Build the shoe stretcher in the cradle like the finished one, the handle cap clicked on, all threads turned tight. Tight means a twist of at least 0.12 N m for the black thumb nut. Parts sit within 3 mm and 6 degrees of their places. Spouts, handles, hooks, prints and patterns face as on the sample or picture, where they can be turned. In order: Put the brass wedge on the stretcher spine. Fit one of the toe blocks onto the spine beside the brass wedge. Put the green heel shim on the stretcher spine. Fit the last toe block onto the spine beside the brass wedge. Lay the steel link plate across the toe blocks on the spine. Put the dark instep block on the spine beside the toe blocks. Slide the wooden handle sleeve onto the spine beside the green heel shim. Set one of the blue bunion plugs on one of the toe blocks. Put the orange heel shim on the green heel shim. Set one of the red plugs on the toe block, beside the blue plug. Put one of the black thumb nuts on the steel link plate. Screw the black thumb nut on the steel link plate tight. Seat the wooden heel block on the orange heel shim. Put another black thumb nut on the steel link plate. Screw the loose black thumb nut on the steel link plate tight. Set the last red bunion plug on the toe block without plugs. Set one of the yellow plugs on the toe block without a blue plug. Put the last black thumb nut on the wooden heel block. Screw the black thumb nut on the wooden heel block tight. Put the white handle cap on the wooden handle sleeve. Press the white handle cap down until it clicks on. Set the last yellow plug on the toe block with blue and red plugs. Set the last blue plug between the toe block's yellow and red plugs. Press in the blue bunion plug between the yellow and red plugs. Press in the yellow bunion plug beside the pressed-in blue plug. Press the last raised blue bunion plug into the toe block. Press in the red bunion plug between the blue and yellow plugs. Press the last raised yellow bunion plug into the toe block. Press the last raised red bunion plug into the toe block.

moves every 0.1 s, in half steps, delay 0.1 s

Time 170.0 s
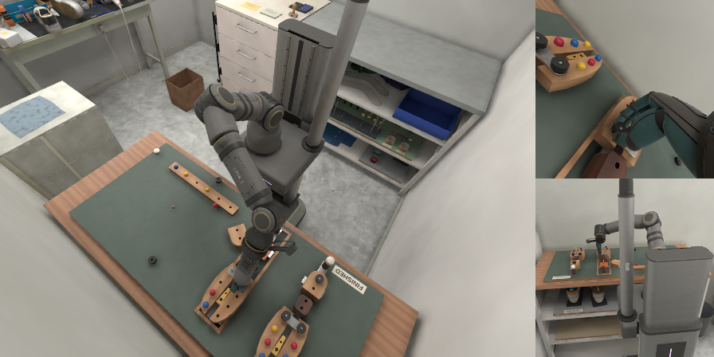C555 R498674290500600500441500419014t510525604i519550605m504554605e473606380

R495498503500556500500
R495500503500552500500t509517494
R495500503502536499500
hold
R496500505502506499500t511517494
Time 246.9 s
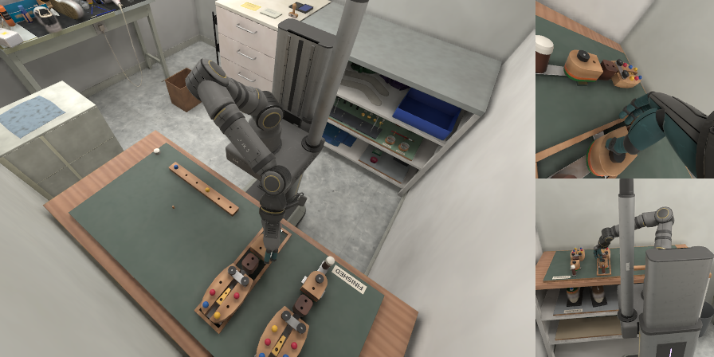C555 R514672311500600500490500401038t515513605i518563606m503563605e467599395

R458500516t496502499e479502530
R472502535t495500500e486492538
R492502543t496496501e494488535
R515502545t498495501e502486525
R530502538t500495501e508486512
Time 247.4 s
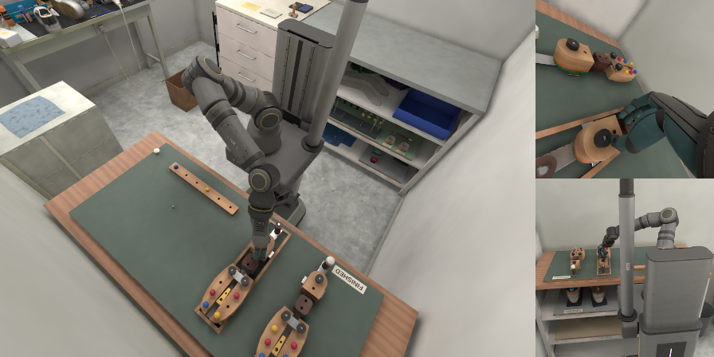C555 R507672314500600500490500401031t511520604i518563606m503563605e464599400

R526500526t502496501e509490503
Rt502499500e504496499
hold
Rt501501500
hold
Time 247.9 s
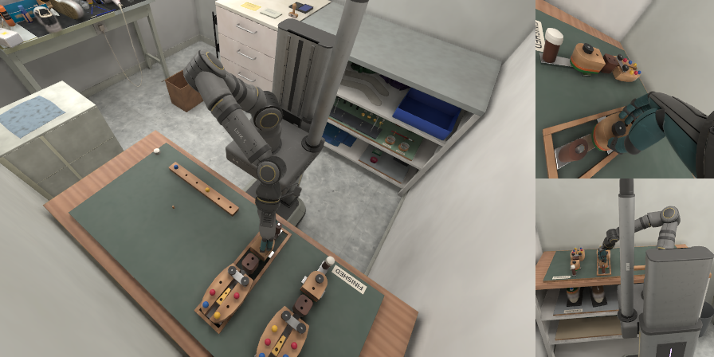C555 R512672319500600500490500401035t512515604i518563606m503563605e465597402

R496500498
R479498490
R464498478
R464498464
R476498456
R494498468
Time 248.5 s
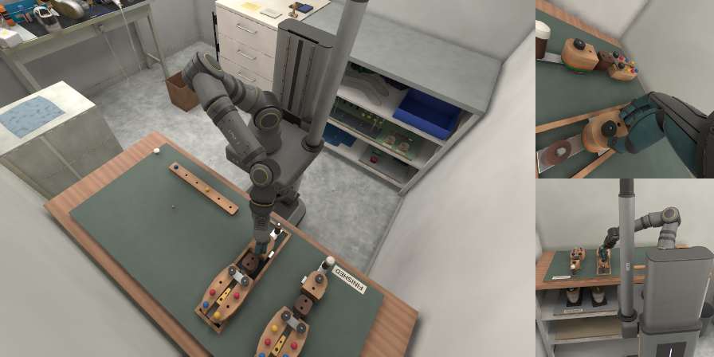C555 R507672315500600500490500401035t512516605i518563606m503563605e463599402

R502498489
R507500514
R509500532
R520500535e503490515
R531500525e508492502
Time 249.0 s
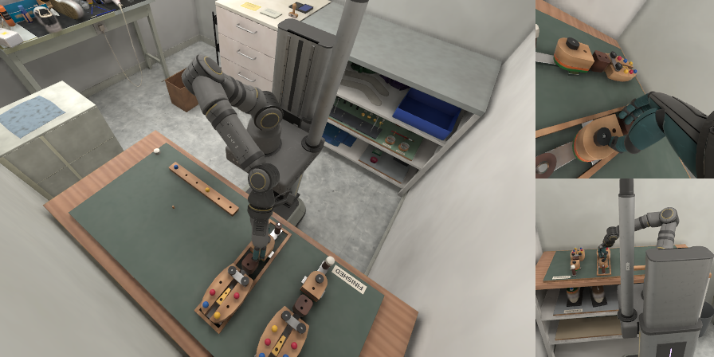C555 R507672314500600500490500401034t512517605i518563606m503563605e464599401

R537500505t502499500e513496484
R536500486e518500469
R523498469t503501500e515506464
R507498460t502503500e509512466
R485498462e499514479
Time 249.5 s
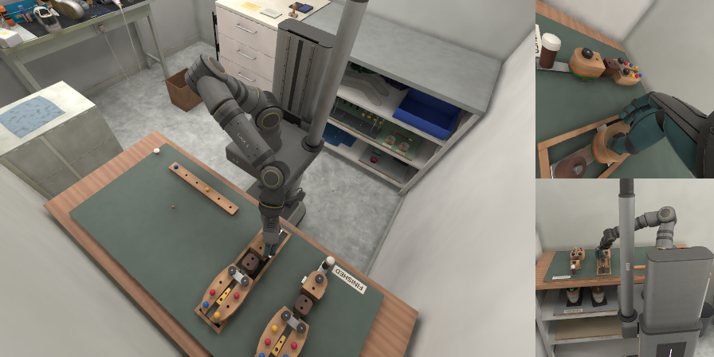C555 R514672314500600500490500401037t513514605i518563606m503563605e467598397

R466500474t500503499e491512494
R459500496t499503499e484506515
R459500517e484498530
R474500534t497499500e488492536
R492502543e494488535
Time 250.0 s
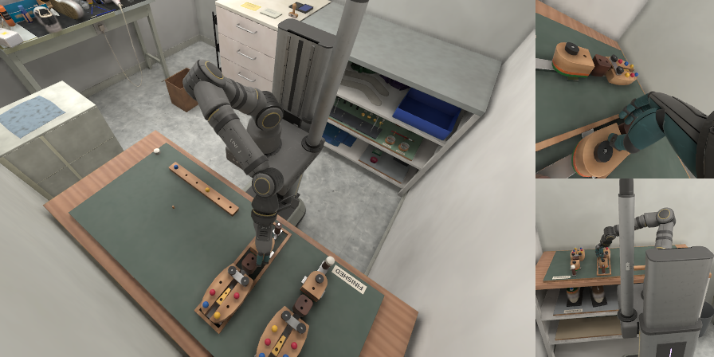C555 R509672310500600500490500401030t515520604i518563606m503563605e465600397

R517504544t498494501e503486522
R532502539t499493501e509486511
R528500525t502492501
Rt503495501
R502500503t502499500
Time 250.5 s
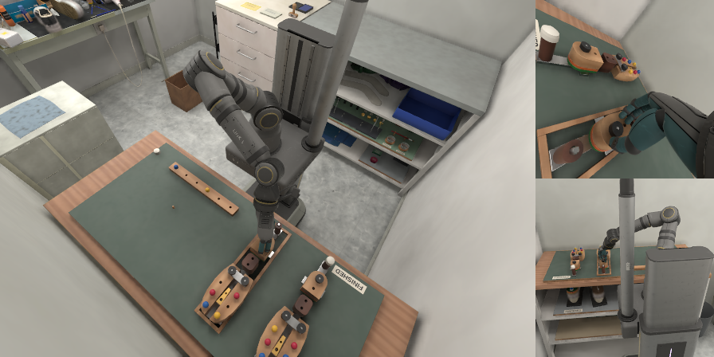C555 R511672318500600500490500401035t511516604i518563606m503563605e465597402

Rt501502500
hold
R500498500500498500500t500503500i499496500m501497500
R500492500500484500500i499497500m501499500
R500488500500468500500t500506499i499495499m500498500
R498490501500444500500t499500500i500498500m499500500
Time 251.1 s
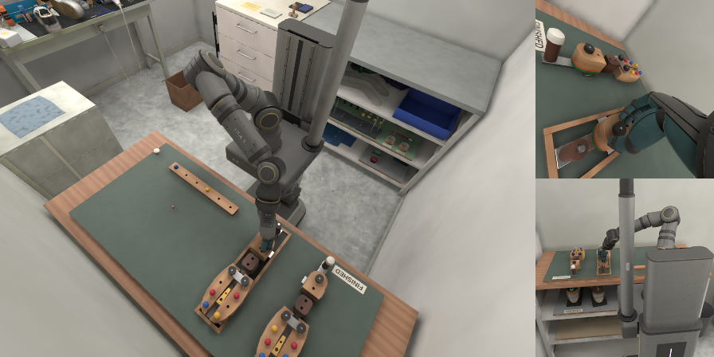C555 R512672319500600500493500400032t513517604i518560606m504561605e465597402

R498494501500428500500t500503500i500497500m500498500e438568512
R498498501500416500500t500500501i500501500
R498500501500414500500t500502500i500499500
R498504501500426500500t500500501i500501500
R498508501500442500500t500500499
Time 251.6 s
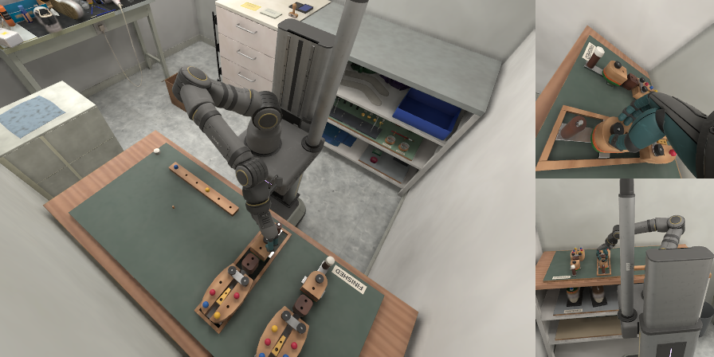C555 R512671319500600500545500411027t513520605i517558605m504559605e452612404

R500508500498466501500t500499500
hold
hold
R498498501500500500500
Rt500501500
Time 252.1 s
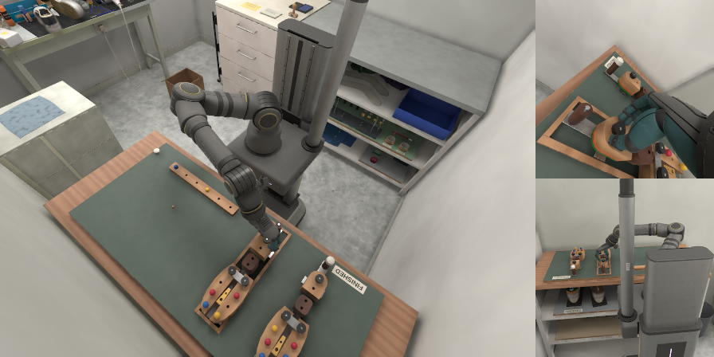C555 R512672319500600500567500425027t513519605i517559605m504559605e449621402

Rt500503500i500497500m500497500
Rt500505500i500494500m500495500
R500500500t500505500
Rt500505500i500495500m500495500
Rt500502499i500498499m500499500
Rt501508498i500495498m500499499
R498500501500504500500t501510497i500494498m500499499
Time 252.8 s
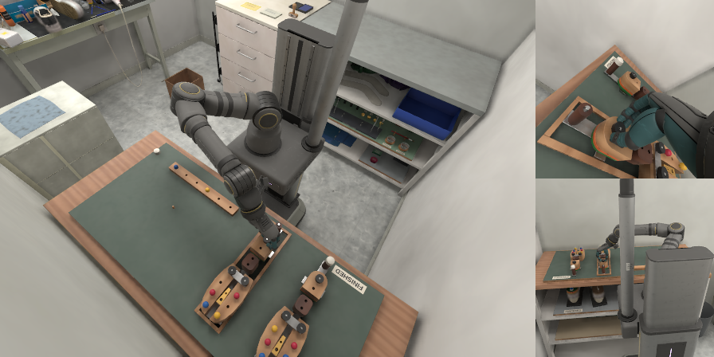C555 R512672319500600500567500425018t513523605i517553605m504554605e449621402

R498500501500522500500t501510497i500494498e506482506
R499498498500546500500t501511497i500493498m500498499
R499498498500578500500t501512497i499492498m500497499
R499498498500604500500m500496499e578374509
R497500499500620500500t503513496i499492497
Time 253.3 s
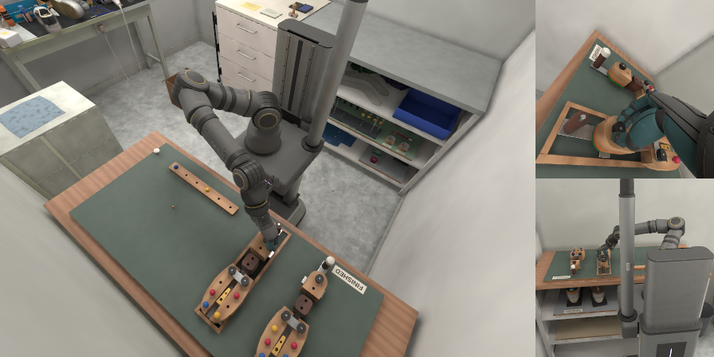C555 R512672319499600500539501408015t511525604i518552605m504553604e452612404

R497500499499626498500t504514496i499490497
R496500498499628498500e602434455
R494498499497624499500i499489496m500496498
R496498501497606499500t508516495i499488496m500495498
R496498501498584501500t509517494e551500450
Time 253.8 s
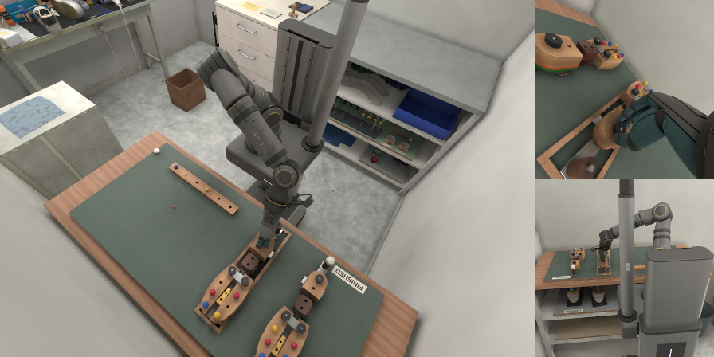C555 R512672319500600500447500415014t508525604i518551605m503553604e475592397

R497498502500570500500t510518494
R497498502500564500500t511518494
R497498502500564500500
R497498502500560500500t513517494e520520458
R498498501500540500500
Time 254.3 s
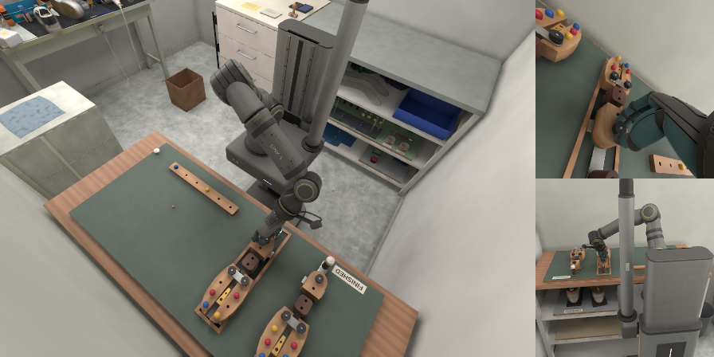C555 R511672319500600500409500459013t507526603i519551605m503553605e485594385

R498498501500520500500
Rt515518494
hold
R498498504t508517494m500493497
hold
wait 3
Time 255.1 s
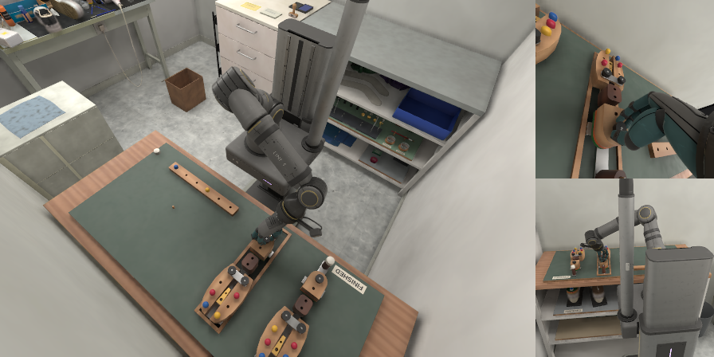C555 R511672319500600500405500467013t514526604i519550605m503553605e486595383

R498498504500516500500
R498498504500530500500
R498498504500542500500
R498498504502544499500
R498498504502546499500
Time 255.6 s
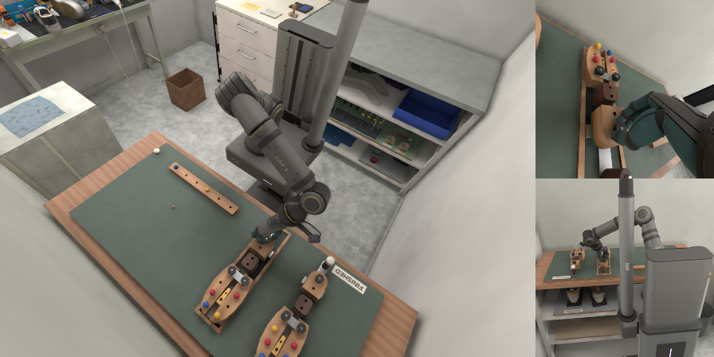C555 R512672318500600500401500485013t512526604i519550605m503554605e488597381

R499498506500544500500
R499498506500530500500
Rt502512496m501491496
Rt500512496i498491496m501489496
hold
